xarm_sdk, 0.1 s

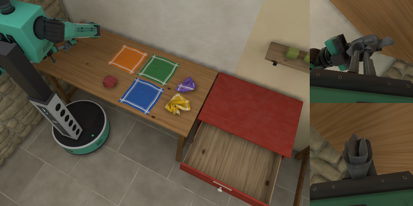R 456 146 898, -20 50 -84, -43 -82 -39, 18. L 397 146 943, 89 -28 -36, 3 82 -57, 10. Base. Camera -707 -1181 2385, 48 20 -85, 33 -94 -4
right.set_servo_cartesian([456.5, 146.3, 898.5, -155.3, 22.1, -18.0])
right.set_gripper_position(137)
left.set_servo_cartesian([396.6, 146.0, 943.1, -122.4, 47.1, -132.7])
left.set_gripper_position(80)
base.move(0.0, 0.0, 0.0)

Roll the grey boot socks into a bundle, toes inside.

right.set_servo_cartesian([456.5, 146.3, 898.6, -155.3, 22.0, -18.0])
right.set_gripper_position(109)
left.set_servo_cartesian([387.1, 149.1, 947.4, -119.9, 43.3, -129.3])
base.move(0.0, 0.1, 0.0)
